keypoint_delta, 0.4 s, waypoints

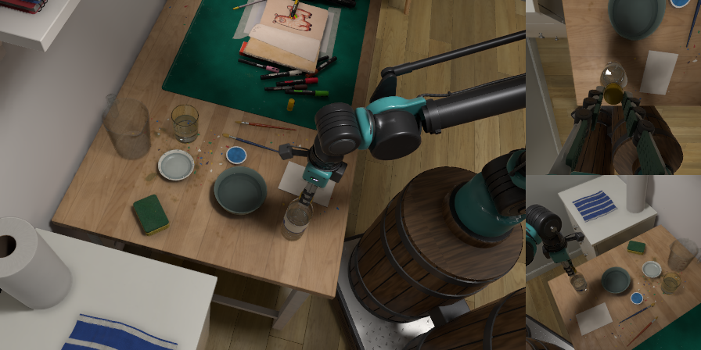R 208 906 468, -1 100 0, 44 1 90, 30. Camera 1873, 10 87 49, 99 -11 0

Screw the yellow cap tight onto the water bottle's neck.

R500520501503501541498501459
